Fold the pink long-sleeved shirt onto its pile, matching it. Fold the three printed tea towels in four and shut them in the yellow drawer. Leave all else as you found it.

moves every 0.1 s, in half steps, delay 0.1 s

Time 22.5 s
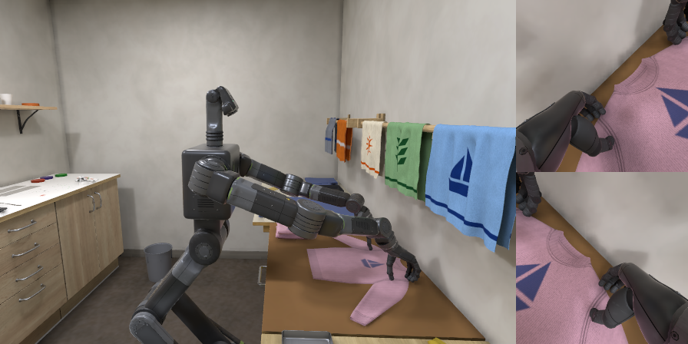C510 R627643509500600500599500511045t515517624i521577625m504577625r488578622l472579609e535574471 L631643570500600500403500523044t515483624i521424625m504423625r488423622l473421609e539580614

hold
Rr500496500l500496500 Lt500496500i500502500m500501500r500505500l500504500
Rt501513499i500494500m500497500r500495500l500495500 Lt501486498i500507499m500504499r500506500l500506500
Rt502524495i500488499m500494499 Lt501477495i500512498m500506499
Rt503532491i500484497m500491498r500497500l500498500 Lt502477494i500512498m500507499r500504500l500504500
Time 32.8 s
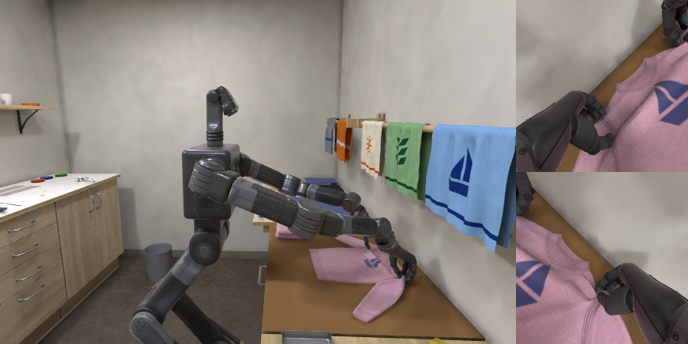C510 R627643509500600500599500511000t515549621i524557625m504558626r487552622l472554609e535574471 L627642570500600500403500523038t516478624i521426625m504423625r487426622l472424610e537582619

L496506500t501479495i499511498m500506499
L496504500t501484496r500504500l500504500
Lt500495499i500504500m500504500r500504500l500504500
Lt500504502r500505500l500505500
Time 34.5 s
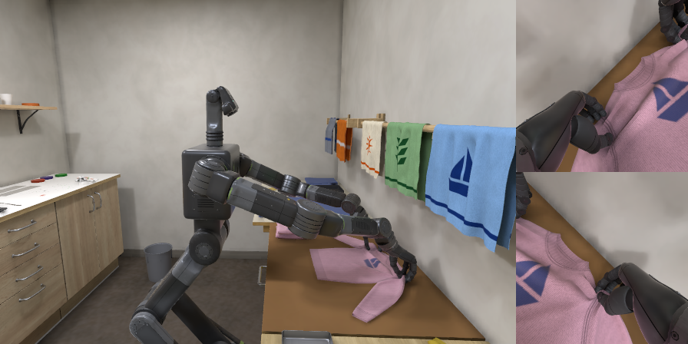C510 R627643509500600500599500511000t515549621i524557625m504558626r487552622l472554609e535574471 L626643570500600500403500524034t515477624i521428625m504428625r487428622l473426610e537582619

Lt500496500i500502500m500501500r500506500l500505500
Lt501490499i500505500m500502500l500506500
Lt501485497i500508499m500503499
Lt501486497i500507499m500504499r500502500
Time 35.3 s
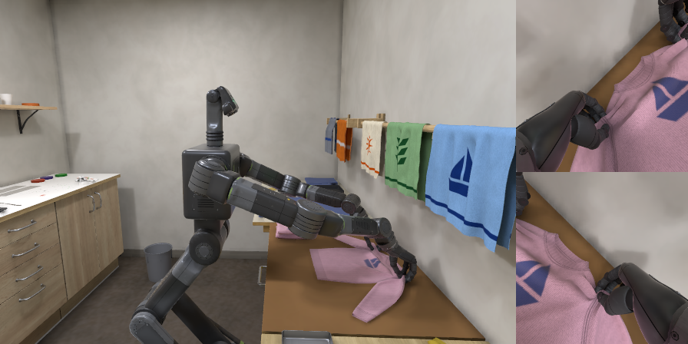C510 R627643509500600500599500511000t515549621i524557625m504558626r487552622l472554609e535574471 L626643570500600500403500524010t516460621i521437624m504434624r487436622l472433610e537582619

Lt500498500i500503500m500502500l500502499
Lt500497500i500503499m500502500r500502500l500502499
Lt500497500i500503499m500502500r500502500l500502500
Lt500497500i500503500m500502500r500503500l500502500
Lt500497499i500503500m500502500l500502500
Lt500496499i500504500m500502500r500502500l500502500
Li500504499m500502500r500502500l500502500
Lt500496499m500502500l500502500
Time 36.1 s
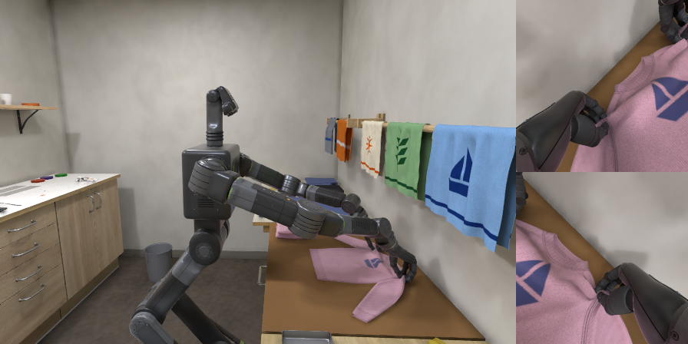C510 R627643509500600500599500511000t515549621i524557625m504558626r487552622l472554609e535574471 L626643570500600500403500524002t516457621i521441624m504439624r487441622l472439609e537582619

Li500504499m500502500r500502500l500502500
Lt500496499
Lt500495499l500501500
Li499505499m500502500r500501500l500501500
Lm500502499r500501500l500502500
Lt500494498m500503499r500502500
Li500506498
hold
Lr500501500l500501500
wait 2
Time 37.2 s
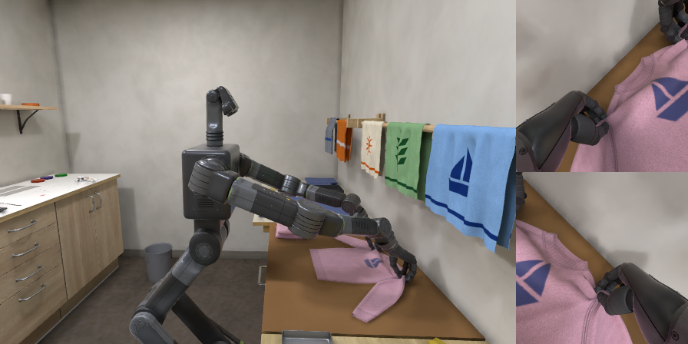C510 R627643509500600500599500511000t515549621i524557625m504558626r487552622l472554609e535574471 L626643570500600500403500524000t516457622i521442625m504441624r487445622l472443609e537582619

R496490498500500498500 L496492500
R492480499 L496480498
R486466497502500496500 L494466498498498498500
R482454497502500496500 L494452496498498496500
R480446495502500496500 L490446497498500494500
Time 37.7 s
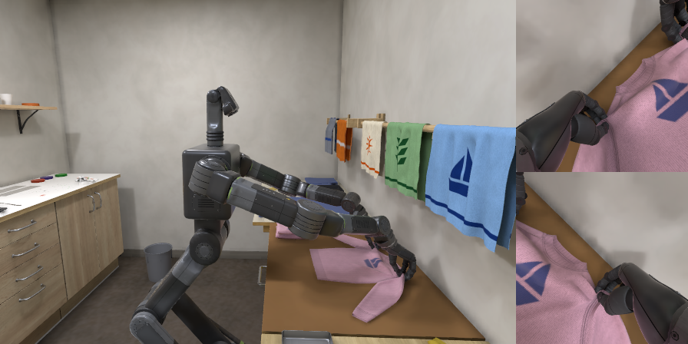C510 R626640509502600500599498511000t515549621i524557625m504558626r487552622l472554609e534573467 L626641570500600500403500524000t516457622i521442625m504441624r487445622l472443609e537582620

R478444495500500496500 L490442495498500494500
R478444493502500494500 L488440495497500492500
R478442494501500492500 L488440495497498492500e500480524
R478442493501500492500 L486442495499500492500
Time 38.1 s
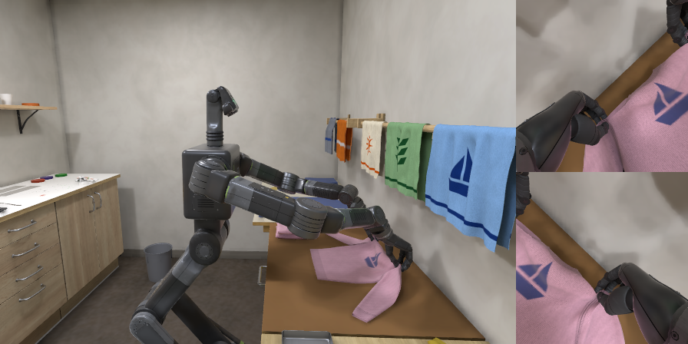C510 R622630508505600500599495511000t515549621i524557625m504558626r487552622l472554609e533569458 L624630569505600499403505523000t516457622i521441625m504441624r488445622l472443609e536580625

R476444494501498490500 L483442493499500490500
R478444494501500490500 L483444493497500490500
R477444492501500490500 L482444493497500490500
R477444492501500490500 L481444491497500490500
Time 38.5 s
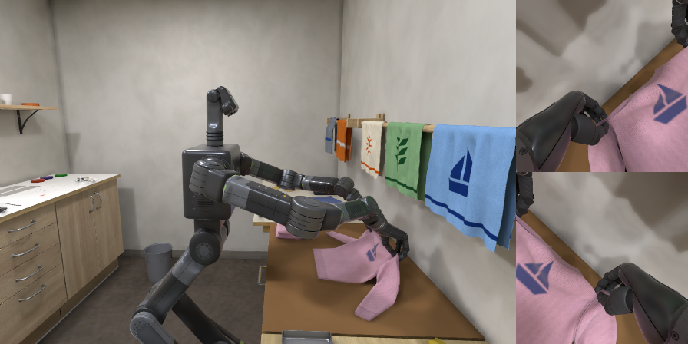C510 R619620507512599501599488511000t515549620i524557625m504558626r487552622l472554609e530565450 L622620568511599498403511523000t516457622i521441625m504441624r487445622l472443609e536577630

R475444490501500490500 L479442491497500490500
R475444490501500490500 L477444490497500490500
R475444490501500490500 L477446490497500490500
R477448490501500490500 L477450490497500490500
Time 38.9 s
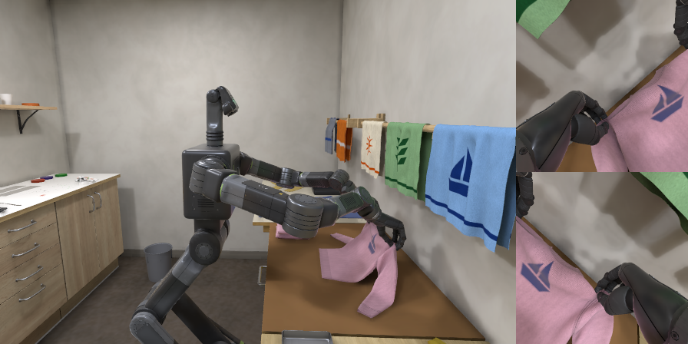C510 R615609505519598502598481511000t515549620i524557625m504558626r487552622l472554609e527562443 L619609566518598496404518522000t516456622i521441625m504441624r487445622l472443609e535575633

R479454489501500492500 L479454489497500490500
R483462491502500494500 L481462491
R487470493500500494500 L486472495500500494500
L492482497
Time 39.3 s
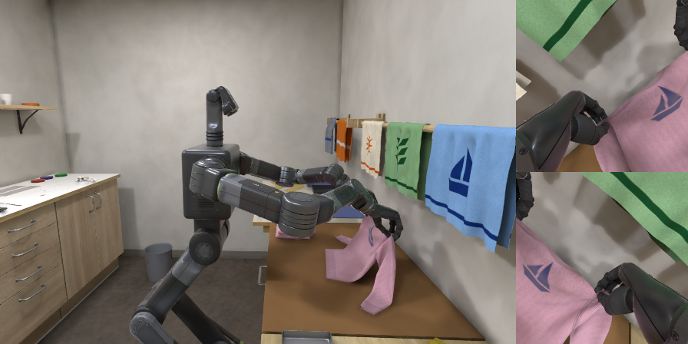C510 R611600503524597503596475511000t515549620i524557625m504558626r487552622l472554609e524559438 L615601564524597494406524522000t516456622i521441625m504441624r487445622l472443609e534574635

R496492498
hold
hold
hold
hold
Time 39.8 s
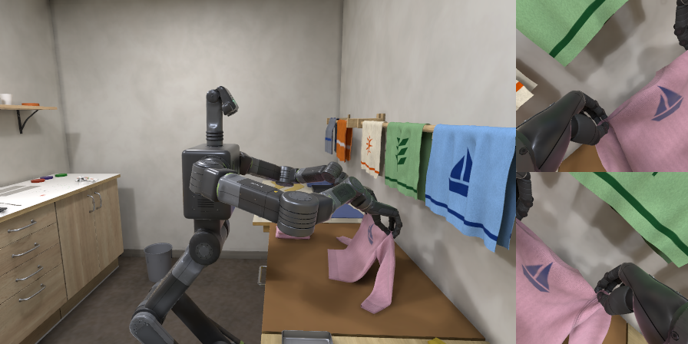C510 R611599503526597503596474511000t515549620i524557625m504558626r487552622l472554609e524559437 L615599564525597494406526522000t516456622i521441625m504441624r487445622l472443609e534574635

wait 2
R496490500 L496490500498500498500
R494480498502500496500 L494480498498500496500e502490504
R492466497502500494500 L492466497498500494500
R489458493501500492500 L490458495499500492500
R487452493501498490500m501487494 L487452493497502492500
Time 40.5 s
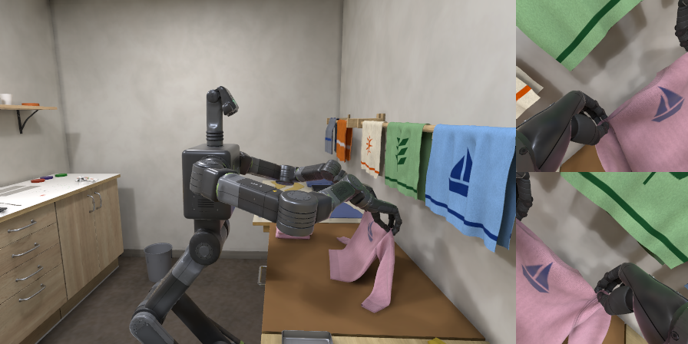C510 R610595502528596503595471510000t515549620i524557625m504558626r487552622l472554609e523558436 L614595563528596493407528522000t516456622i521441625m504441624r487445622l472443609e534572636

R487450491501500490500 L487450493497502490500
R487448493501500490500 L487448493497500490500
R487448493501500490500i496478490 L487448493497500490500
R487448493501500490500 L487448493497500490500
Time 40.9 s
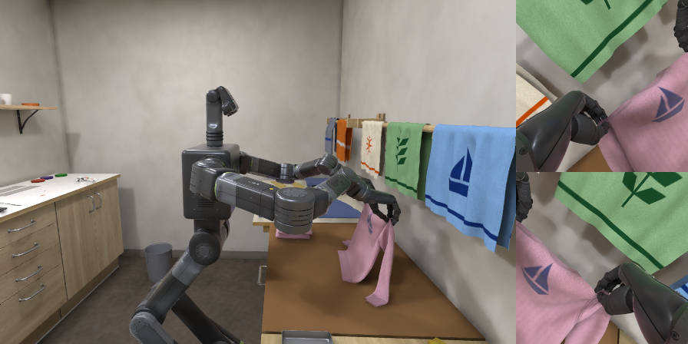C510 R608584500535593505593464510000t515549620i523557625m504558626r487552622l472554609e520555432 L612585562534594491409535522000t516456622i521441625m504441624r487445622l472443609e535570637

R487448493501500490500 L485448493497500490500
R487450493499500490500 L486448495497500490500
R487448491499500490500 L488446495497500488500e504480504
R487448493501500490500 L488448495497500490500
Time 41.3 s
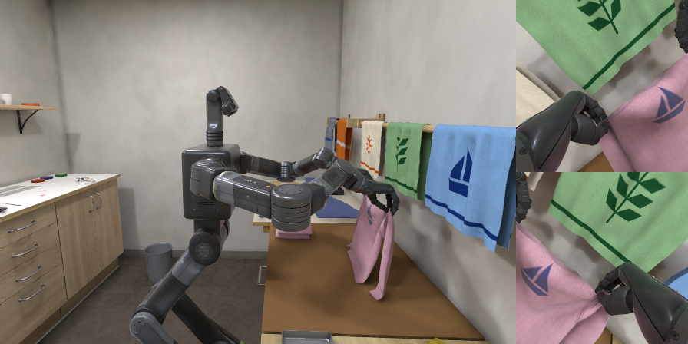C510 R607576499541591505591459510000t514549620i522558625m504558626r487552622l472554609e519553430 L610576560539591490411541521000t516456622i521441625m504441624r487445622l472443609e535568637

R487448493501500490500 L487450493497500490500
R487452493501500490500 L487452493497500490500
R490454495501500490500 L489454493499502490500
R492462497 L490462495499500492500
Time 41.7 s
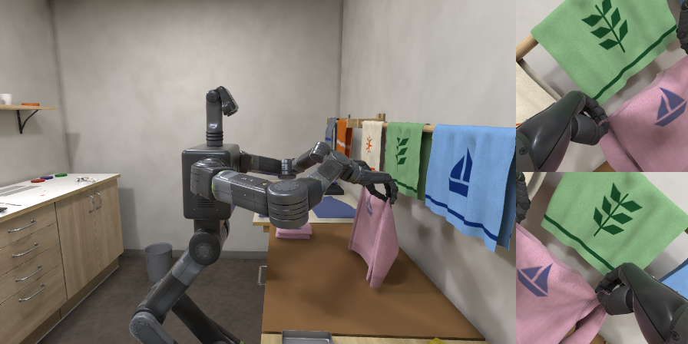C510 R605567498547588506588453510000t514549620i522558625m504558626r487552622l472554609e517550428 L609567559546588488414547520000t516456622i521441625m504441624r487445622l472443609e536565638

R494470496500500494500 L492470497
L494482498498500498500
R496492498
hold
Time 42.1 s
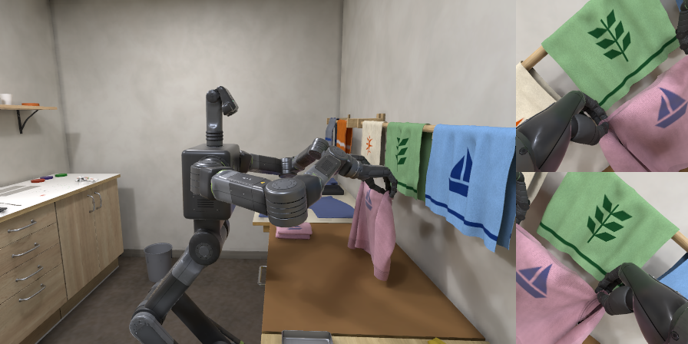C510 R604562497550587506586450510000t514549620i522558625m504558626r487552622l472554609e516548427 L608562558548587488416549520000t516456622i521441625m504441624r488445622l472443609e537563637

hold
hold
hold
hold
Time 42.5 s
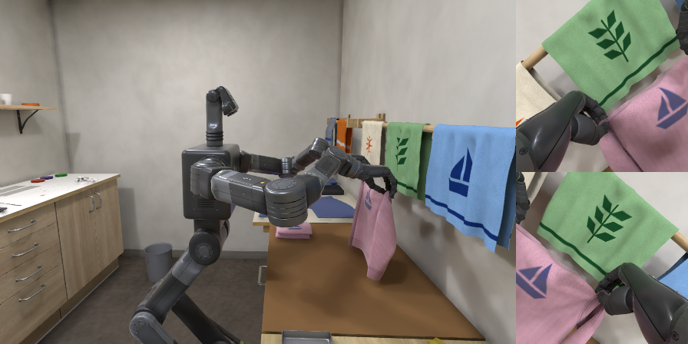C510 R604562497550587506586450510000t514549620i522558625m504558626r487552622l472554609e516548427 L608562558548587488416549520000t516456622i521441625m504441624r487445622l472443609e537563637

hold
hold
hold
hold
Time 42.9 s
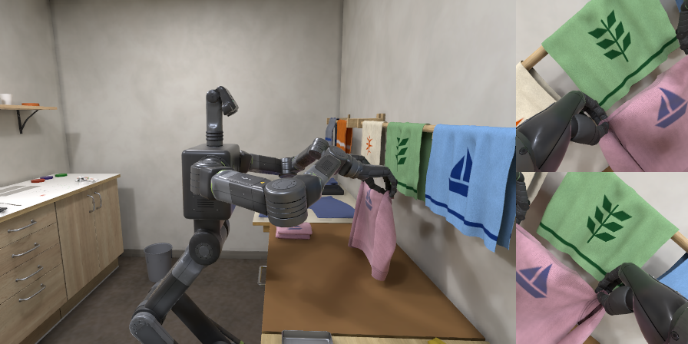C510 R604562497550587506586450510000t514549620i522558625m504558626r487552622l472554609e516548427 L608562558548587488416549520000t516456622i521441625m504441624r487445622l472443609e536563637

hold
hold
hold
hold
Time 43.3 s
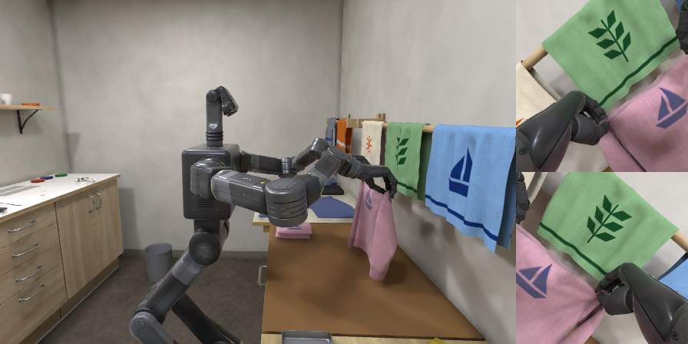C510 R604562497550587506586450510000t514549620i522558625m504558626r487552622l472554609e516548427 L608562558548587488416549520000t516456622i521441625m504441624r487445622l472443609e536563637

hold
hold
hold
hold
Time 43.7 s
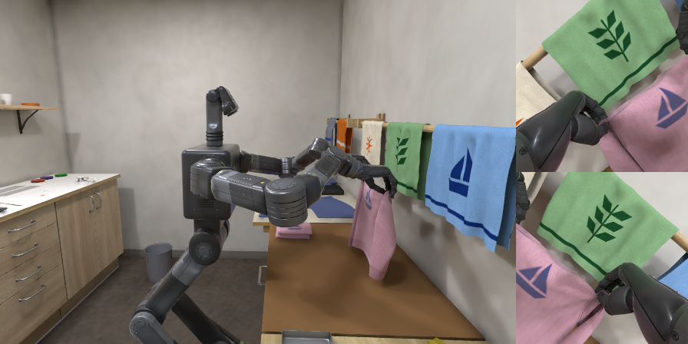C510 R604562497550587506586450510000t514549620i522558625m504558626r487552622l472554609e516548427 L608562558548587488416549520000t516456622i521441625m504441624r488445622l472443609e536563637

hold
hold
hold
hold
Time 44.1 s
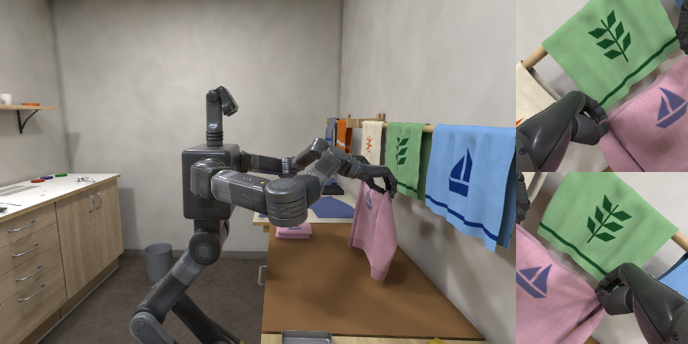C510 R604562497550587506586450510000t514549620i522558625m504558626r487552622l472554609e516548427 L608562558548587488416549520000t516456622i521441625m504441624r488445622l472443609e536563637

hold
hold
hold
hold
hold
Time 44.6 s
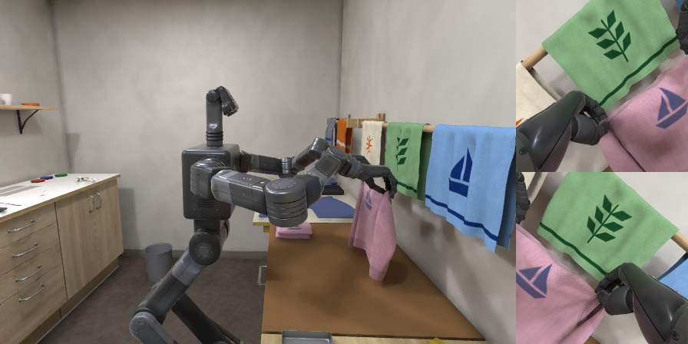C510 R604562497550587506586450510000t514549620i522558625m504558626r487552622l472554609e516548427 L608562558548587488416549520000t516456622i521441625m504441624r487445622l472443609e536563637

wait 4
R500498502 L502498502 B499500500
R506498504 L506498502 B497499500
R510498503 L510496503 B494498500
R514496503 L512496503500500498500 B491497501
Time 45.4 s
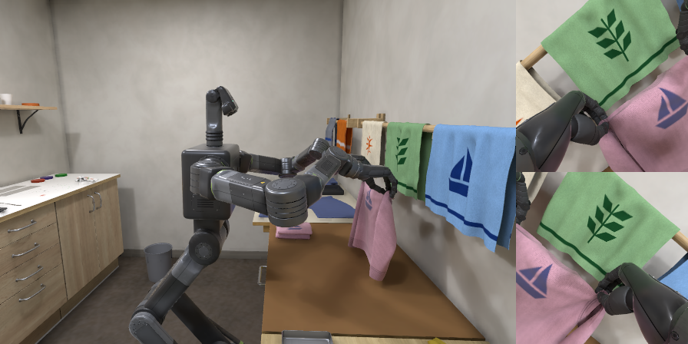C510 R605562497549587506586450510000t514549620i522558625m504558626r487552622l472554609e515548427 L608562558548587488415549520000t516456622i521441625m504441624r488445622l472443609e536563637

R518496503 L518496505 B489497501
R522496505 L522498505 B488497501
R526498506 L528496506 B487496500
R530498506 L531498508 B486496501
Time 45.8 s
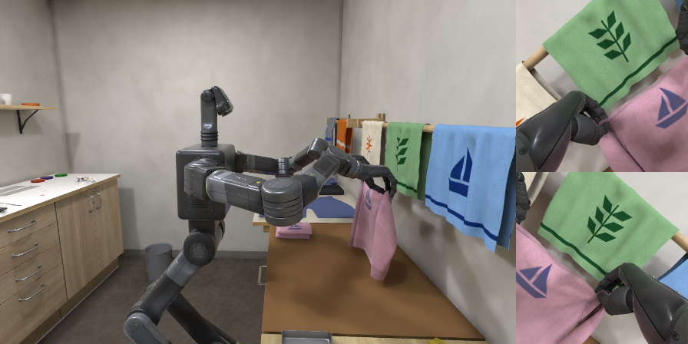C510 R604562497550587506586450510000t514549620i522558625m504558626r487552622l472554609e514548428 L608562558548587488416550520000t516456622i521441625m504441624r488445622l472443609e532563636

R532498506 L532498506 B485496501
R530496506 L530496506 B484496501
R531496508 L531496508 B484495500
R529496508 L531496508 B485495501
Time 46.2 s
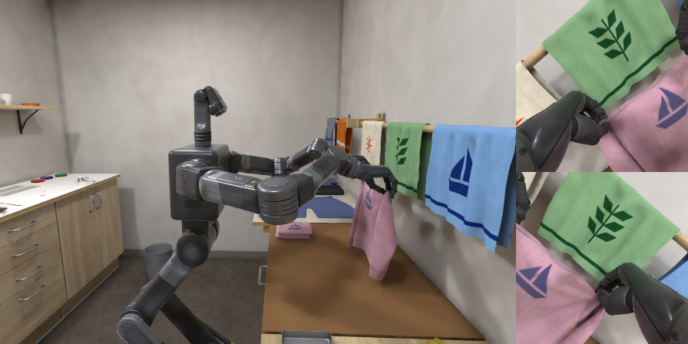C510 R604562497549587506586450510000t514549620i522558625m504558626r487552622l472554609e511548431 L608562558548587488416550520000t516456622i521441625m504441624r488445622l472443609e527563633

R528496504 L528496504 B486496501
R528500504 L528498504e506490494 B487496501
R524498505 L524498507 B489497500
R518496507 L520498507 B490497500
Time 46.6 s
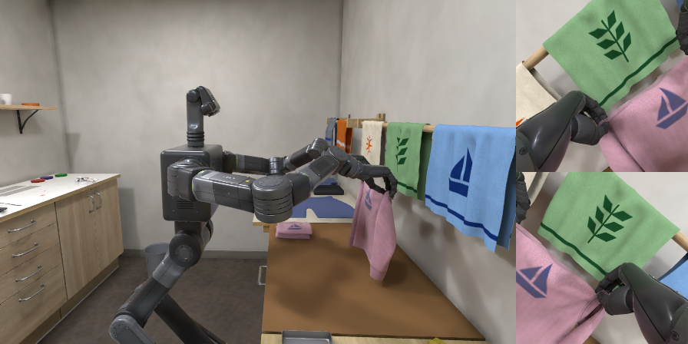C510 R604562497549587506586450510000t514549620i522558625m504558626r487552622l472554609e508548433 L608562558548587488416550520000t516456622i521441625m504441624r488445622l472443609e521562630

R514496503 L516496505 B492498500
R508496504 L508496504 B494498501
R506498502 L504496502
hold
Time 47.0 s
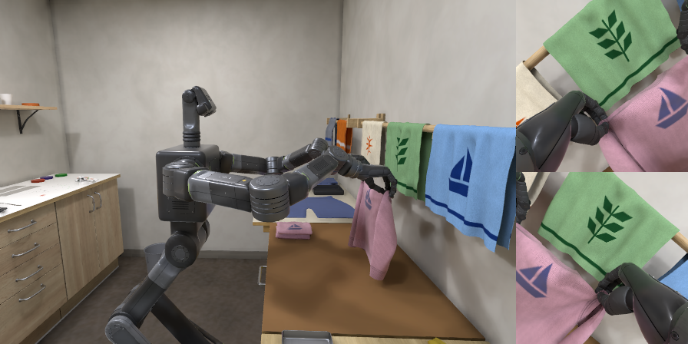C510 R604562497549587506586450511000t514549620i522558625m504558626r487552622l472554609e506548434 L608562559548587488416550520000t516456622i521441625m504441624r488445622l472443609e519561628

L500498500
hold
hold
hold
